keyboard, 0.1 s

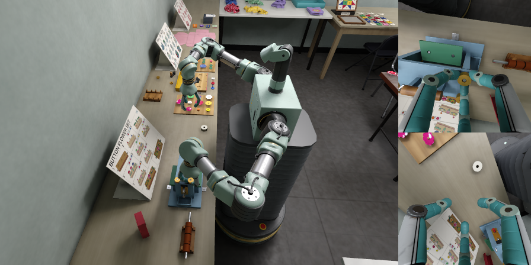R -57 820 1060, 0 100 2, 44 2 -90, 57, tips 0 -37 147, 31 18 147, -32 19 147. L -37 894 602, -4 100 9, 55 9 -83, 20, tips 0 18 146, 15 -9 146, -15 -10 146. Base. Camera 1056, 0 70 71, 100 0 0

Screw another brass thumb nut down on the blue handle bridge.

L> f1 e2 x15 middle -1 1 0
